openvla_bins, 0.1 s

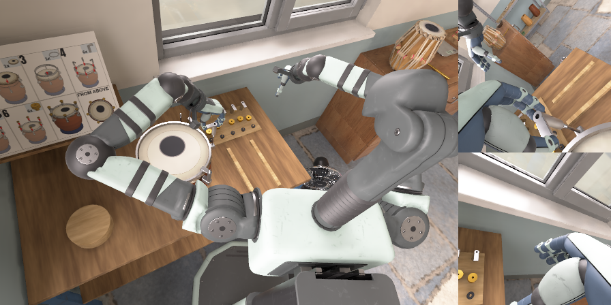R 189 -254 1023, -36 46 81, 22 -80 56, 81, tips 13 -10 103, 17 89 104, 3 90 105, -11 90 102. L -55 -87 862, -12 56 82, -86 35 -36, 31, tips 12 -16 105, 20 -60 106, 5 -60 105, -8 -36 47. Base. Camera 1012, 13 -54 -83

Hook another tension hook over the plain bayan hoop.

128 128 128 128 128 128 255 128 128 128 128 128 128 128 128 128 128 128 128 128 129 129 128 128 128 53 128 128 128 128 128 128 128 128 128 128 128 128 128 128 128
